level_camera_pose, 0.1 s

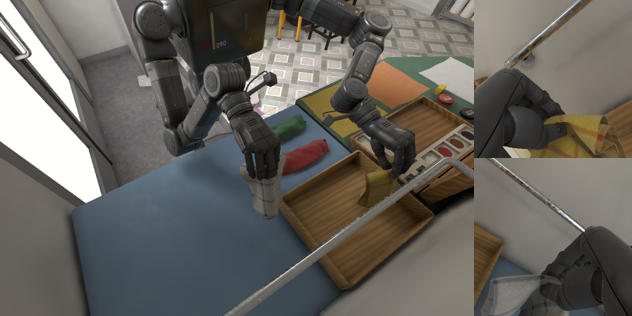R 64 432 265, 21 89 -40, 42 -45 -79, 0, tips 15 37 125, 21 51 126, 4 49 126, -13 47 121, -27 49 109. L 379 491 296, 33 78 -53, -41 62 66, 0, tips 16 -38 126, 22 -53 126, 3 -50 127, -13 -47 122, -28 -49 109. Base. Camera 663, -2 82 57, 100 2 0
R516608316521589460542455421000t500500500i500500500m500500500r500500500l500500500 L595623324533578447459562566000t500500500i500500500m500500500r500500500l500500500 B500500500

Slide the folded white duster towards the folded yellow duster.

R516608316521589460541455421000t501510497i499494498m500497498 L595623323533577445459564565000t501479492i498511496m501508496l500499500
